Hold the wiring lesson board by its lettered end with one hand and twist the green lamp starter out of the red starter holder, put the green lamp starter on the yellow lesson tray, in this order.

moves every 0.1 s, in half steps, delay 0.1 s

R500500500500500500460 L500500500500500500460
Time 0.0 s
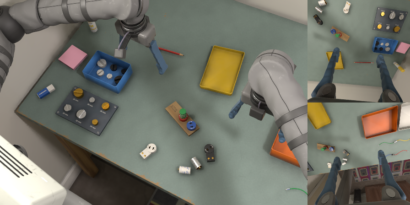C561 R533756367500600500584500446124e555706288 L458756423500600500416500553124e376706425

R492502503498506501460 L502504499498496501460
R485506510497514502460 L505510496495490504460
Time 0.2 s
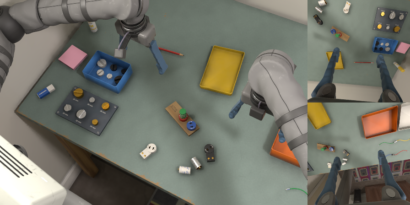C561 R533756367500600500584500446124e555706288 L458756423500600500415500553122e376706425

R463512521492532506500 L511520494489476506460
R443520534486550511500 L518532491482462509460
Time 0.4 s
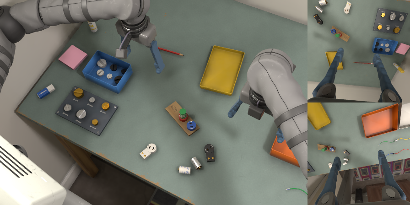C561 R532756368499600499582500443124e555705288 L458757423499600499414500551087e376706425

R428526544482566516500 L523542490476450509473
R420530550482574519500 L526548487473444508500
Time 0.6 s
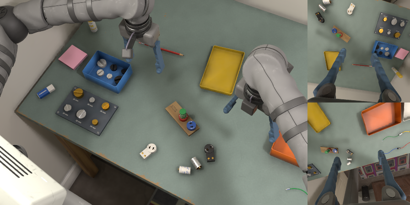C561 R526759371495600495570500429124e553704295 L460760422496600492408500539084e380706424

R416532551484578522500 L526552485472442507500
R414534552487580523460 L528554483471442505500
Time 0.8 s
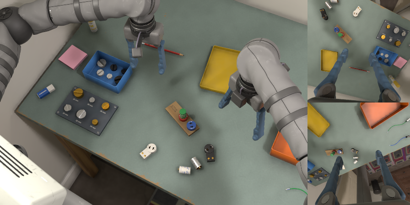C561 R520761375488599492554500416085e551703301 L462764421496599484403500524057e382707424

R417538553491580525460e484526538 L528556483470442503500e511544494
R418542551493580526460e489536524 L529558482470442501500
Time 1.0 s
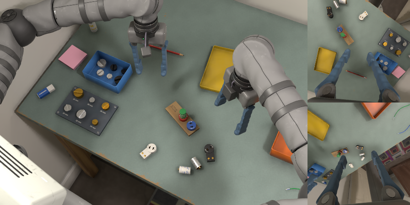C561 R513764379480598492535499406079e550704305 L464768419498597476400500509057e383710423

R423544551497580528460e493546511 L529560482470440498500
R426548551499580528483 L531562481471440495500
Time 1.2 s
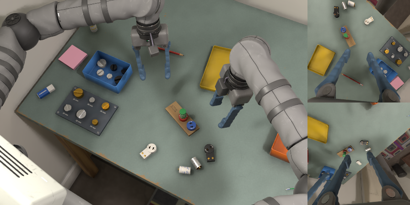C561 R507767383472596495515499401039e549707306 L467773418502595468400500493057e383714423

R429552548502580529500 L530566479471442492500
R433558547505582529500 L530568479471442489500
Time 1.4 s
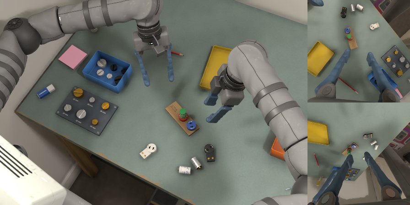C561 R501771387465594502493499400038e549711306 L469778416509592461403500477057e382719422

R439562545508580527500 L528570478473444488500
R445566540510578525500 L528572478475444487500
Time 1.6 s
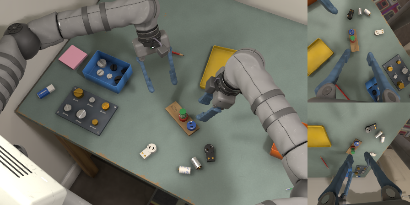C561 R497775390461592509477499403038e549713305 L471782415515589458406500466057e381721422

R456562535512568521500 L524564479479452489500
R469550525511552517500 L518550484484464490500
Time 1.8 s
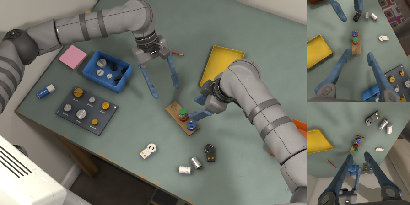C561 R492781394458588521454499411038e549720302 L473789413526585454413500450057e376729421

R483534514509534511500 L513534490489478493500
hold
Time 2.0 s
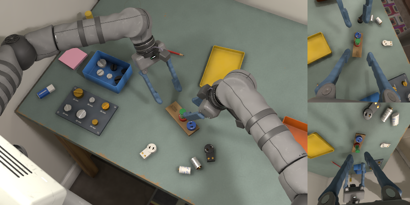C561 R491784395457586528444499417038e549723300 L474792412531583453417500444057e373732420

R497508502 L503508498498494497500
hold
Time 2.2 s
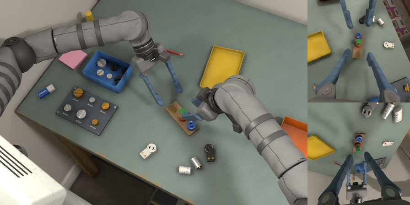C561 R490785396457585530442499419038e549723299 L475793412533582453418500443057e373733420

hold
hold
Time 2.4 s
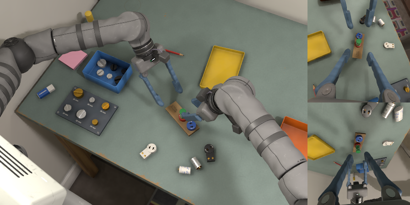C561 R490785396457585531441500419038e550724299 L475793411533582453419500442057e373733420

L502502499
L505516493
L510534490
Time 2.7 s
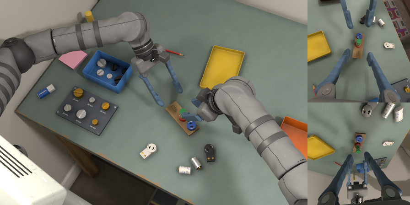C561 R490785396457585531441500419038e550724298 L475793411534582453419500442057e372734420

L513554485
L515564483
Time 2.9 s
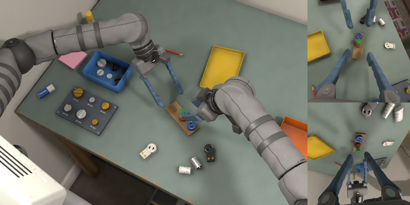C561 R490785396457585531441500419038e550724298 L475796411534582453419500442057e374735419

L514564482
L512556486
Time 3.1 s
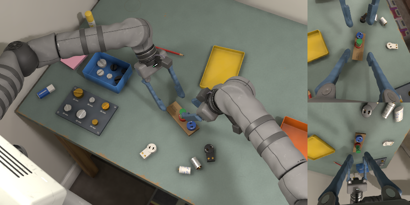C561 R490785396457585531441500419038e550724298 L477801409533582453419500442057e375738417

L507542489
L505530493
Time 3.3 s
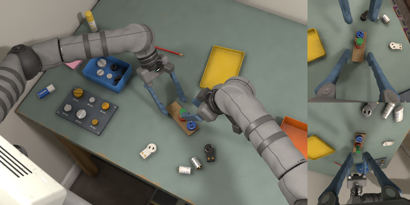C561 R490785396457585531441500419038e550724298 L477805408533582453419500442057e376740416

hold
hold
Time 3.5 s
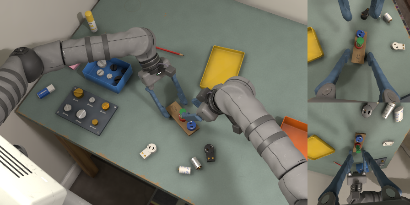C561 R490785396457585531441500419038e550724298 L478807408534582453419500442057e376741416

hold
hold
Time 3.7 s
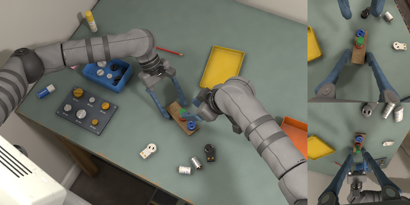C561 R490785396457585531441500419038e550724298 L478808407534582453419500442057e376741416

hold
R494512505 L500500500500502500471
R489526509
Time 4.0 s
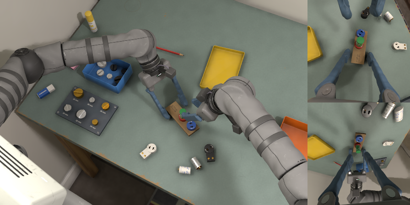C561 R490785396457585531441500419038e549724299 L478808407534582453419500442057e376741416

R481544515
R476554519
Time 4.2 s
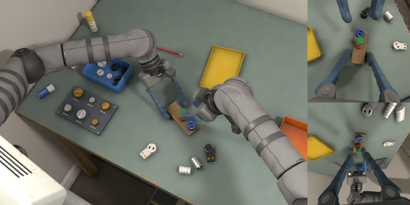C561 R489787396457585531441500419038e549724299 L478808407533582453418500442057e377741416

R472558519
R473558521502502499500
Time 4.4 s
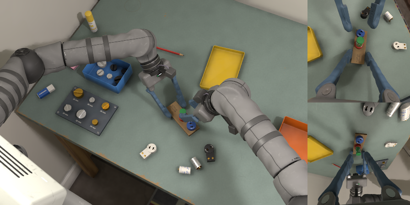C561 R487793398457585531441499419038e547728302 L478808407533582453418500442042e377741416

R475550517
R481542515
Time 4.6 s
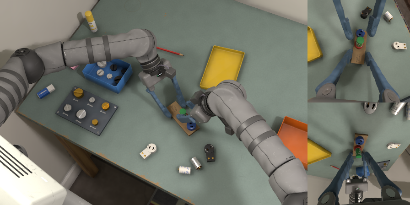C561 R485797400457585531441500419038e545730304 L478808407533582453418500442042e377741416

R486530511 L500502500
R491520507 L500506500
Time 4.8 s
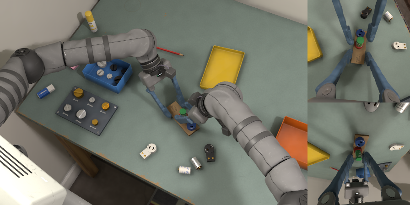C561 R484799401458585531441500419038e545731304 L478808407533582453418500442042e377741416

R494512505
hold
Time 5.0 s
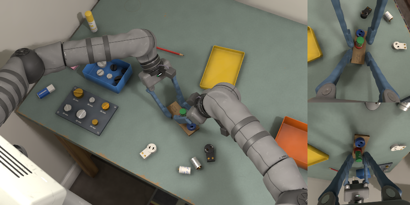C561 R483801401458585531441500420038e544732305 L478808407533582453418500442042e377741416

R498502501
hold
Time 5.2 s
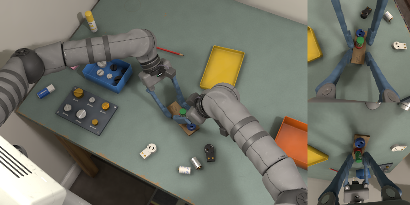C561 R483801401458585532441500420038e544733305 L478808407533582453418500442042e377741416

hold
R500500500500500500462
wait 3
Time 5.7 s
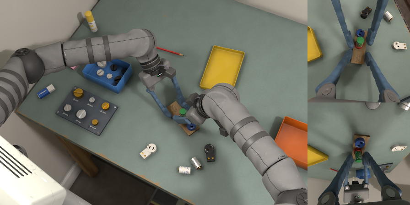C561 R483801401458585532441500420038e544733305 L478808407533582453418500442042e377741416

hold
hold
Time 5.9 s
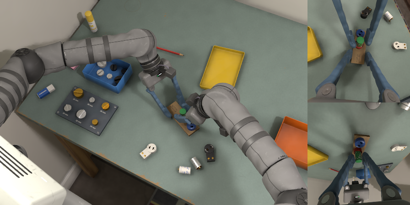C561 R483801402458585532441500420020e544733305 L478808407533582453418500443042e377741416

hold
hold
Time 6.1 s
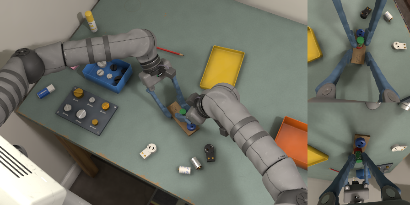C561 R483801402458585532441500420019e544733305 L478808407533582453418500443042e377741416

R500500500500494500500
R499500498500482500500
R499500498500468500500
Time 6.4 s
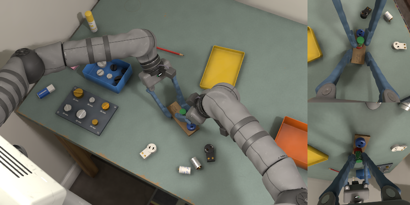C561 R483801402457585530443500418019e544733306 L478808407533582453418500443042e377741416

R499500498500458500500
R499500498500450500500
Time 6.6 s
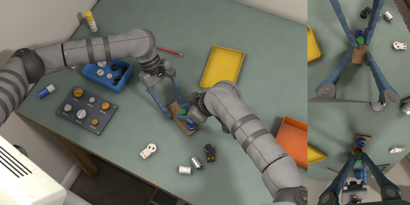C561 R483801401455585527449500414019e543733307 L478808407533582453418500442042e377741416

R499500498500446500500
R499500498500446500500
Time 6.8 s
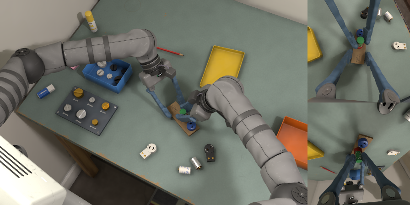C561 R483801401452585521461500408019e542733309 L478808407533582453418500442042e377741416

R499500498500446500500
R499500498500446500500
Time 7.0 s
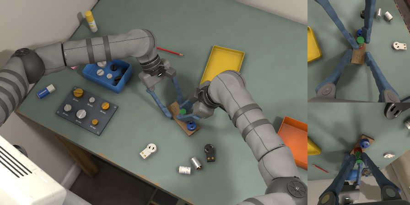C561 R483801401449585512478500402019e539733314 L478808407533582453418500442042e377741416

R499498498500444500500
R499498498500448500500
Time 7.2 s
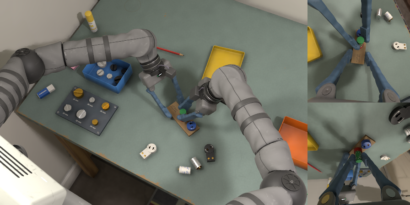C561 R483801401448585506489500401019e538733316 L478808407533582453418500442042e377741416

R500498500500454500500
R500496500501464502500
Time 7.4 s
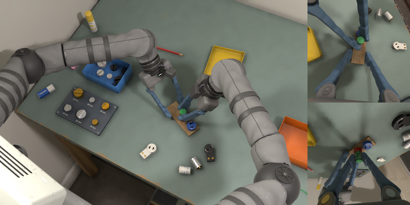C561 R483801401448585497506500400019e534733322 L478808407533582453418500442042e377741416

R500492500
R500486500
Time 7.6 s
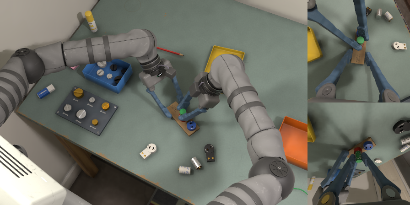C561 R483801401448585492514500401019e532732325 L478808407533582453418500442042e377741416

R500478500500498500500
R500478500
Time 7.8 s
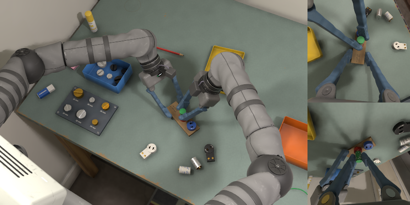C561 R483799401448585492515500401019e532732325 L478808407533582453418500442042e377741416

hold
hold
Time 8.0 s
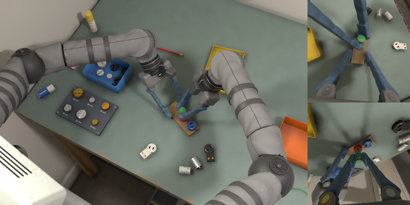C561 R483798401448585492515500401019e532731325 L478808407533582453418500442042e377741416

R500498500
hold
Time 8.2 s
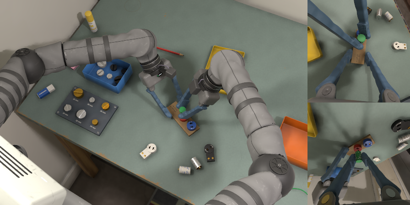C561 R483798401448585492515500401019e532731325 L478808407533582453418500442042e377741416

hold
R502498503 L498502501501498502515
R506496508 L498500501
R512492516500498497500
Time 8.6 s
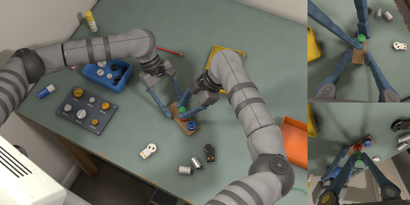C561 R483798401448585492515500401019e532731325 L478808407533582453418500442042e377741416

R519488524501496494500 L498498501500500500500
R527484535501494489500
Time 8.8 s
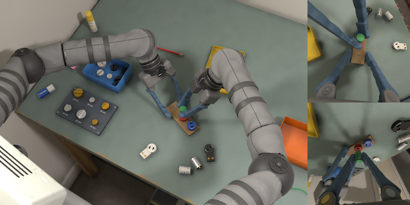C561 R484797402448585492515500401019e531730326 L478808408533582453419500442057e377741416

R535482544503494485500 L500496500
R545482554506492478500 L497486505
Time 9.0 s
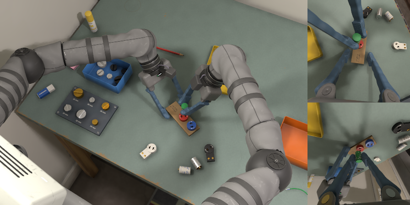C561 R485796404450586491517500401019e531729328 L478808408533582453419500442057e377741416

R552484563507490469500 L488472514
R558486571509488460500 L474446528
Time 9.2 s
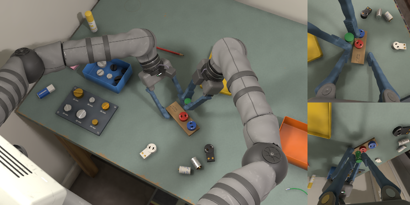C561 R489795409455589491519500402019e527725333 L478807408533582453418500442057e376740416

R563490577513486452500 L458422541
R569496581517484444500 L447406552
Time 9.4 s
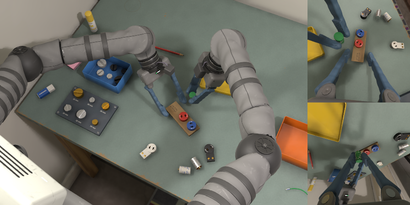C561 R494794414465593492522500403019e523722338 L476803410533582453419500442057e374737418

R571502584519484437500 L436402555
R570508582521484433500 L430402560
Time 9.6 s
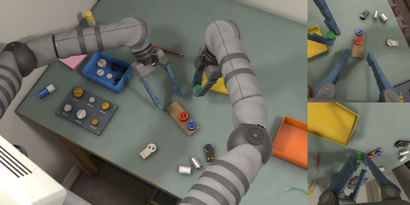C561 R499793420479598494526500404019e518719342 L472796414533582453419500442057e369733420

R569512581524484430500 L428408557
R565516576527484428500 L437424549
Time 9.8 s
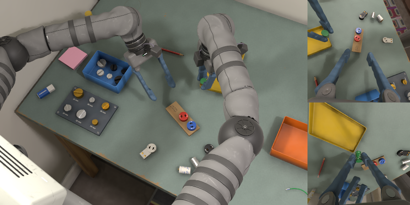C561 R504794426496600498530499405019e514718346 L466788419534582454419500442057e364729422

R564518575528482429500 L453444537
R560518573530482428500 L472466522
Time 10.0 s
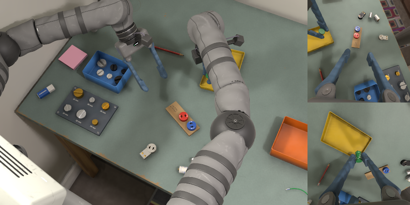C561 R510795432515599505534499406019e511718348 L461782423534582453419500442057e361726422

R554518569531484433500
R542516556527486443500
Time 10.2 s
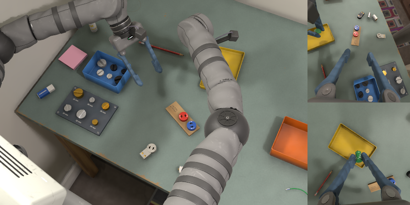C561 R515797437532594512538499408019e507719349 L459780424533582453419500442057e360725423

R529512541521490458500
R516508523513492475500
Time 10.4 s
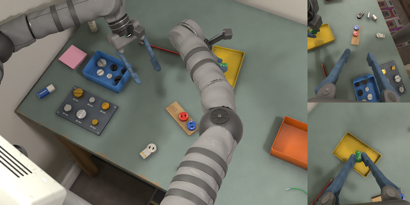C561 R518798442546587520541499409019e505720350 L459779425533582453419500442057e360724423

hold
hold
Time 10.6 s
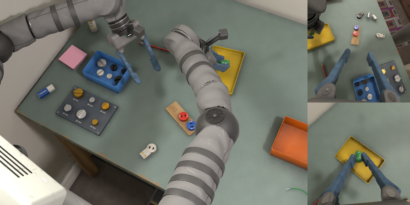C561 R519799443551583523543499410019e504721350 L459779425533582453419500442057e360724423

R501502502
hold
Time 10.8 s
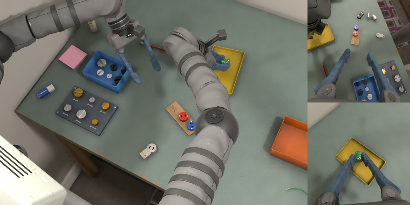C561 R519799444552582525543500410019e505721350 L459779425533582453418500442057e360724423

hold
R500516500
